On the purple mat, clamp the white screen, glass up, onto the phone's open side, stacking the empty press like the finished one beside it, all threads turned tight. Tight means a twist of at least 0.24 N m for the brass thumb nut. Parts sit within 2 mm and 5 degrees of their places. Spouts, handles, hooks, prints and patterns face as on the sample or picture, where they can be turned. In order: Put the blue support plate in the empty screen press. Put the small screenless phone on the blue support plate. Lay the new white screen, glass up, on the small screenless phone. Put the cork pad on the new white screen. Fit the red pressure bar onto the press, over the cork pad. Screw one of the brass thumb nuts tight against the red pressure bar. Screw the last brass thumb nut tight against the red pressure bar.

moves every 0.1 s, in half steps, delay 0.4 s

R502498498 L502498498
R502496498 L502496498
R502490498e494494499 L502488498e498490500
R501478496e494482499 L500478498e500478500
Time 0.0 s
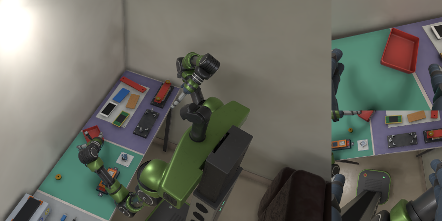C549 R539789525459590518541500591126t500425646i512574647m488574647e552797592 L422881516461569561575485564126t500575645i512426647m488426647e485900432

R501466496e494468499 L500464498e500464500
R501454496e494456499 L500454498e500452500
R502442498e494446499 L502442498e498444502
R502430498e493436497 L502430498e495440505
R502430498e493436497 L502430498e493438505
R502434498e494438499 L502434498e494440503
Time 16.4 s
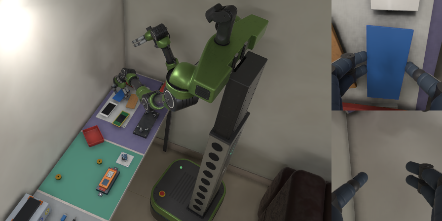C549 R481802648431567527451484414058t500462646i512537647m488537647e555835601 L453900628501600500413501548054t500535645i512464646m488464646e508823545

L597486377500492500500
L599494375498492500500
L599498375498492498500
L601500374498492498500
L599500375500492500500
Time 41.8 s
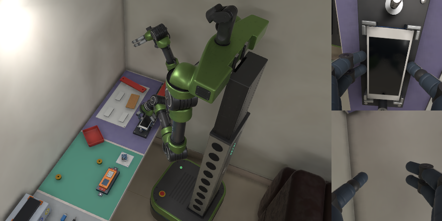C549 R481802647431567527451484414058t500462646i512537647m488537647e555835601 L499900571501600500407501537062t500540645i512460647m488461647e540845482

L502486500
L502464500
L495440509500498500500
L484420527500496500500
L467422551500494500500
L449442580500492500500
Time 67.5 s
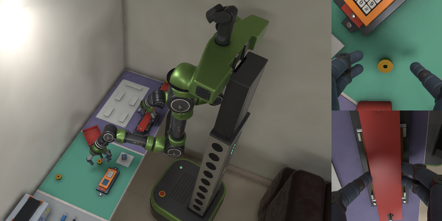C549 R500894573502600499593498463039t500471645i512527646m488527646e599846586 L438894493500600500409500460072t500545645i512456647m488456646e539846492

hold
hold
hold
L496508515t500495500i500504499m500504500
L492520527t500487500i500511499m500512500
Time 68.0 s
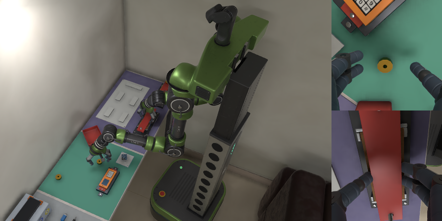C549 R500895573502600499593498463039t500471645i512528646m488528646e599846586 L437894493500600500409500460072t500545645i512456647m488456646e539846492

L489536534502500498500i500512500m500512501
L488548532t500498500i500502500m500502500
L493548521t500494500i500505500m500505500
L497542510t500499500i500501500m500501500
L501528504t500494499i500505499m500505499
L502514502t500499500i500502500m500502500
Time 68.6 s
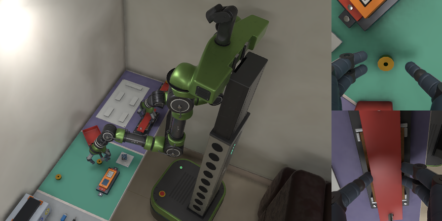C549 R500895573502600499593498463039t500472645i512528646m488528646e599846586 L436896496501600500408500460054t500535645i512465646m488465647e538846492

Lt500497500i500502500m500503500
Lt500501501m500501501
hold
hold
R504500499t500516496i500487497m500487497 Lt500496500i500503501m500505500
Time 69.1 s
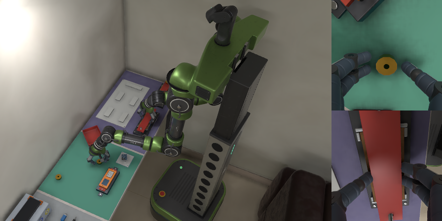C549 R500895573502600499593498463039t500472645i512528646m488528646e599846586 L435904498501600501409502460045t500531645i512469646m488469646e536846492

Rt500505499i500496499m500496499 Lt500488500i500511501m500513500
Rt500499500i500501500m500501500 Lt500488500i500512500
Rt500498500i500502500m500502500 Lt500498499i500502499m500503499
R502500502t500498500i500503500m500503500 Lt500494498i500504498m500505498
Rt500497500i500504500m500504500 Lt500488495i500508497m500509496
Rt500492500i500507500m500507500 Lt500484494i500512497m500513496
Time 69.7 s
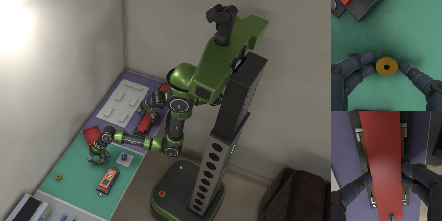C549 R500895573502600499593498463041t500470645i512528646m488528646e599846586 L435904498501600501409501460031t500524646i512475647m488477647e536846492

Rt500492500 Li500511497
Rt500495500 Lt500492497i500507498m500509497
Rt500499500 Lt500492498
R502494500 L502494500
R498472500i500501500m500501500 L502474500
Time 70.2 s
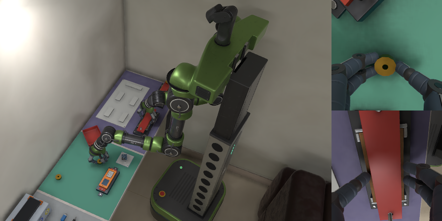C549 R500895573502600499593498463053t500464645i512534646m488534646e599846586 L435904498501600501409502460022t500519644i512480646m488480646e536846492

R496442501 L502450502
R495404509500502502500 L509418507500504500500
R497378525500506502500 L519398518500508500500
R504374556498516502500 L542402542500510500500t500489496i500508497m500509497
R513386587499526504500 L568422567500512500500t500488496i500509497m500511497
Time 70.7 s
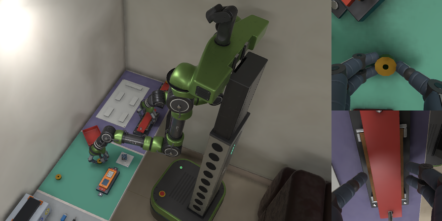C549 R499892573502600499593498463058t500461645i512537646m488537646e599846586 L435902498501600501409501460023t500520645i512480646m488481646e536846492

R523410618499534504500 L588450588500512500500t500486495i500510497m500512496
R532432637499540506500 L597470599500514502500
R541448646501544506500 L602486604500514500500i500511497
R548458649501546506500 L602494604500514500500
R558464647503548508500 L604498604500514500500
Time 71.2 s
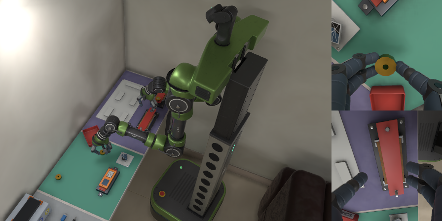C549 R500870584499600498588500453058t500461645i512537646m488537646e596846585 L443886507501600500406501465022t500520644i512480646m488481646e541846491

R565468644503548508500 L604498604500514500500
R577470638503548508500 L602498604502514500500
R586472633505550505500 L604500604502512500500
R595472628505550505500 L602500604502512500500
R600472619505550505500 L602500604500512500500
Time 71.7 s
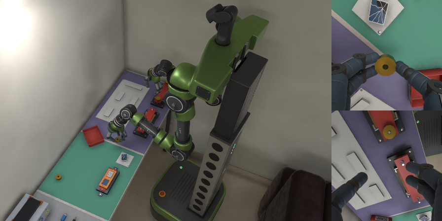C549 R507862610494600499572503431058t500461645i512537646m488537646e598846585 L461884526500600499404500473022t500520644i512480646m488481646e548845485

R593476598505542505500 L595500597500510500500
R575480572505534503500 L585500587502508498500
R549488543 L566506565
R527494520 L547510548502502498500
R511498506502504500500 L528508528
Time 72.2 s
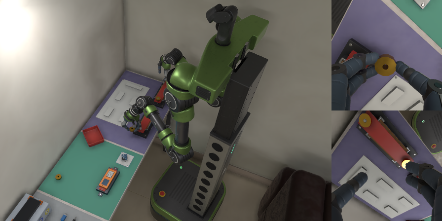C549 R524857636490599503545507411058t500461645i512537646m488537646e602845582 L480884546499600499402499482022t500520644i512480646m488481646e546844480

hold
hold
hold
hold
hold
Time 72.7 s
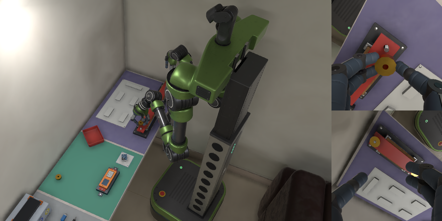C549 R531855643489599505535509407058t500461645i512537646m488537646e603845580 L491885557500600500401500484022t500520644i512480646m488481646e542845482

L501500494
L500500488500500498500
L502500484
L501498482497500496500
L502498484
L502498484497500496500
L502500484
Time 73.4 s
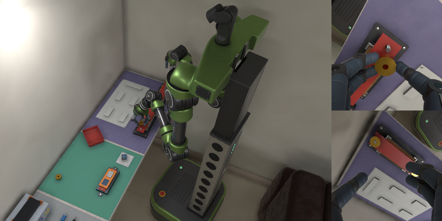C549 R531855643489599506535509407058t500461645i512537646m488537646e603845580 L491886557501600500401501484022t500520644i512480646m488481646e542845482

L502504486
L501506490
L501510494
L501512496
L502512498
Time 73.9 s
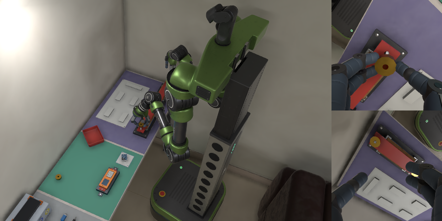C549 R531855643489599506535509407058t500461645i512537646m488537646e603845580 L491886554503600498401503484022t500520644i512480646m488481646e542845481

L502512498
L502512498
L502514498
L502514498
L502514498
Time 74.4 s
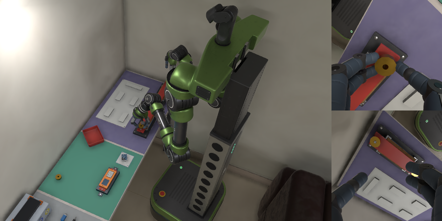C549 R531855643489599506535509407058t500461645i512537646m488537646e603845580 L491888553503600498401503484022t500520644i512480646m488481646e543845479

L502512500
L502510500
hold
L502504498
hold
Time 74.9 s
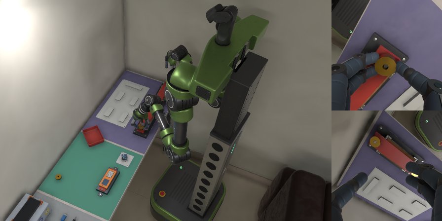C549 R531855643489599506535509407058t500461645i512537646m488537646e603845580 L491891553503600498401503484022t500520644i512480646m488481646e543845479

hold
L502498500
hold
hold
hold
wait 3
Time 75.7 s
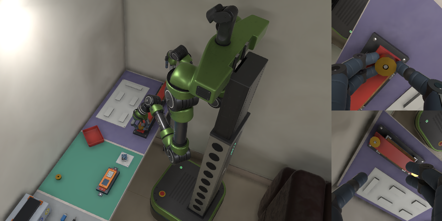C549 R531855643489599506535509407058t500461645i512537646m488537646e603845580 L491892553503600498401503484022t500520644i512481646m488481646e543845479

hold
Li500511496
Lt500493498i500506498m500506498
Lt500499500i500501500m500501500
Lt500501500i500499500m500498500
Lt500502500i500497500m500497500
Lt500503500i500496500m500496500
Lm500497500
hold
Lt500502500m500498500
L510498499500500502500t500502500i500499500
L526498500503500506500
L535498515m500499500
L530498542503500506500t500501500i500499500
L501500552
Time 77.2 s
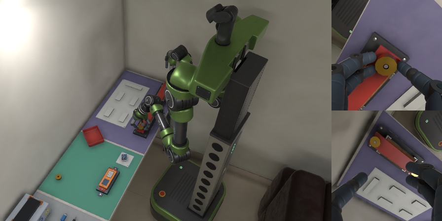C549 R531855643489599506535509407058t500461645i512537646m488537646e603845580 L491892553503600498401503484032t500525645i512476646m488476646e543845479

L456500543t500492499
L438500507t500492499
L454498460t500498500
L483498424
L503498396i500501500
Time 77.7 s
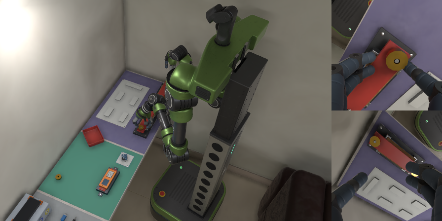C549 R531855643489599506535509407058t500461645i512537646m488537646e603845580 L494892558500600499401500484038t500530646i512475646m488475646e541845482

L525500409t500501500i500509499
R501498496 L558500451i500510499
L563500503i500503500m500510499
L543500544m500504500
L516500568m500501500
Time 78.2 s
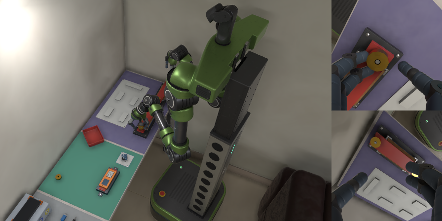C549 R532855644489599506534509407058t500461645i512537646m488537646e603845580 L488891552500600500401500484041t500526645i512467647m488469647e544844478

L504500582
L483498579
L449500554502502498500t500490499
L439500509t500490499
L456498460t500497500
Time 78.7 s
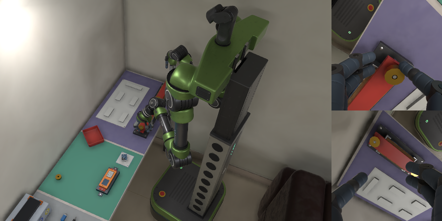C549 R531855643489599506535509407058t500461645i512537646m488537646e603845580 L496892550499600499401499484038t500530646i512475647m488475647e544844474

L483498422t500501500
L501498397t500501500
L523500410t500501500
L556500452i500509498
L563500503i500503499m500510498
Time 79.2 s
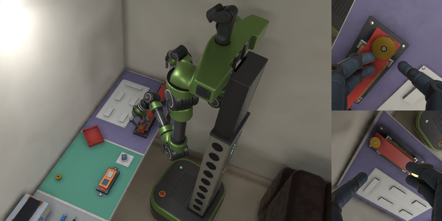C549 R532855644489599506535509407058t500461645i512537646m488537646e604845580 L488892559500600500401500484034t500525645i512474647m488475647e541845483

L543500544m500504499
L516500568i500499500m500501500
L506500582
L485498579
L449500556t500490498
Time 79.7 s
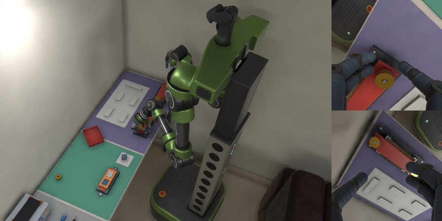C549 R531855643489599506535509407058t500461645i512537646m488537646e603845580 L494891546500600500401500484035t500527645i512475646m488474647e547843471

L437500509t500489498
L454498460t500497499
L483498422t500500501
L501498397t500502501
L525500409i500509499
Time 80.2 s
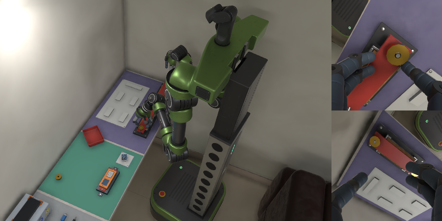C549 R531855643489599506535509407058t500461645i512537646m488537646e603845580 L492892560500600500401500484036t500527645i512474646m488475646e541845484

L558500451i500510499
L563502503i500503500m500510499
L543500544m500504499
L516500568i500499500m500501500
L504498582
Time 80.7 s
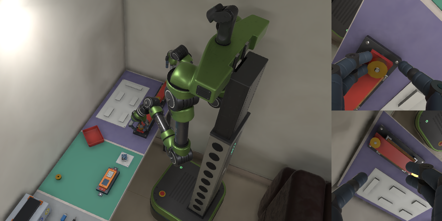C549 R532855643489599506534509407058t500461645i512537646m488537646e604845580 L489891548500600500401501484041t500527646i512472647m488466648e546844475

L483498579m500499500
L449500554t500490498
L439500509t500490498
L456498460t500497499
L489498441t500500501
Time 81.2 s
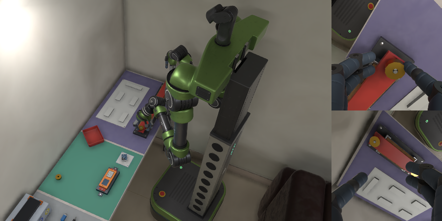C549 R531855643489599506535509407058t500461645i512537646m488537646e603845580 L495891553499600500401499484044t500536647i512475646m488475647e543844476

L519500451t500501501
L526502470i500507499
L521502489i500508499
Li500503500
hold
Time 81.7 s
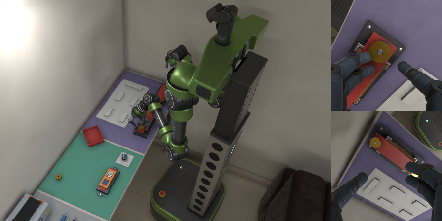C549 R532855644489599506534509407058t500461645i512537646m488537646e604845580 L488891556500600500401500484038t500526645i512468647m488474646e542845481

Li500499500
hold
hold
L527498476
L545496463
